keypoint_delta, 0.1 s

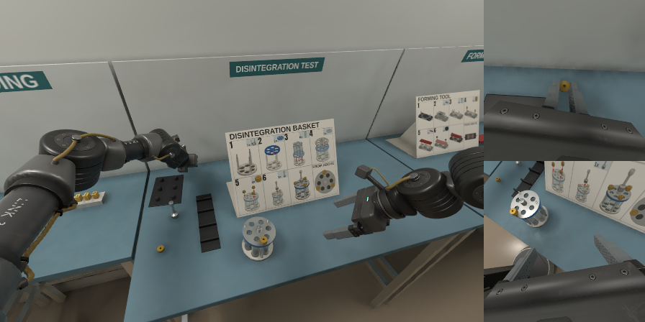R 248 439 337, -52 79 33, 54 0 84, 110. L -238 540 702, -4 73 68, 100 0 5, 18. Base. Camera 584, 0 59 80, 100 0 0

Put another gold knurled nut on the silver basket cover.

R500500499 L528485453491502496528502501 B500500500
